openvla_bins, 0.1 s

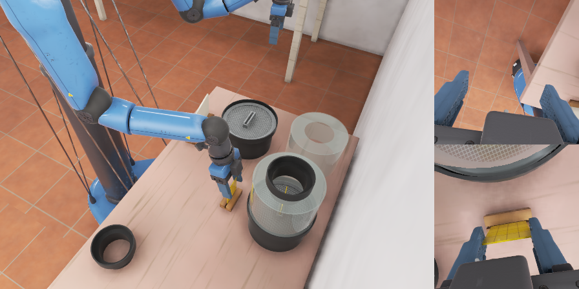R 45 124 993, 23 71 67, -49 68 -55, 57. L 218 -411 1228, 0 63 77, -33 73 -60, 94. Base. Camera 1728, 0 -63 -77

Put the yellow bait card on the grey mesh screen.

129 116 122 128 128 128 119 128 128 128 128 128 128 255 128 128 128
